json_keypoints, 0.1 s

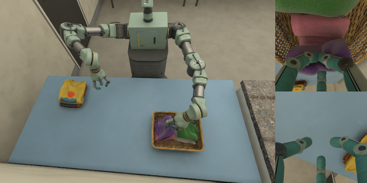R 471 -297 1008, 9 0 -100, 0 -100 0, 38, tips 0 -27 146, 23 14 147, -23 13 147. L 701 171 917, 9 -44 -89, 87 47 -15, 7, tips 0 1 145, 3 -9 147, -22 -11 145. Base. Camera 979 42 1835, -49 -10 -87, -8 99 -7
{"right": {"points": [460.2, -296.1, 1127.1, 470.6, -267.6, 1007.5, 470.4, -325.7, 1007.7], "thumb": [0.0, -27.3, 146.3], "index": [23.2, 13.6, 146.7], "middle": [-23.4, 13.5, 146.8]}, "left": {"points": [690.4, 223.8, 1024.1, 712.4, 176.9, 915.0, 689.0, 164.4, 919.0], "thumb": [0.0, 0.7, 145.4], "index": [3.5, -8.5, 146.5], "middle": [-21.7, -11.0, 144.5]}, "base": [0.0, 0.0, 0.000]}

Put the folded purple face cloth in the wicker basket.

{"right": {"points": [460.2, -296.3, 1127.1, 470.6, -267.8, 1007.5, 470.4, -325.7, 1007.7], "thumb": [0.0, -27.1, 146.3], "index": [22.9, 13.3, 146.7], "middle": [-23.3, 13.4, 146.8]}, "left": {"points": [690.7, 243.4, 1013.9, 714.0, 197.2, 904.6, 688.3, 183.5, 908.9], "thumb": [0.0, -13.0, 136.8], "index": [-12.9, 7.6, 133.0], "middle": [-8.7, -4.6, 138.7]}, "base": [0.0, -0.1, 0.000]}
